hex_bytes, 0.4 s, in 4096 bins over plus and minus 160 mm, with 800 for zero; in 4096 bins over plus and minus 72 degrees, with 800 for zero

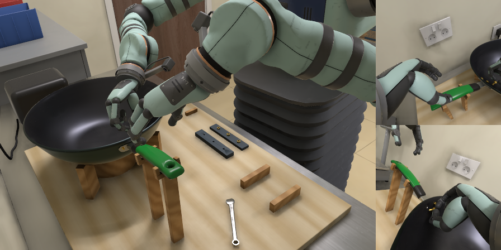R -147 381 555, 16 83 -53, -55 -37 -75, 0, tips 15 28 90, 16 45 92, 5 37 56. L -68 284 423, -26 89 37, 82 0 58, 46, tips 12 -10 105, 18 -69 105, 3 -69 105. Base. Camera 1397, -4 56 83, 100 7 0

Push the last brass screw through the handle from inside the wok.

7FC81881E8198E98B5FFF8008008008008008008008008008058018018008008006D7800800800800800800800800800800800800
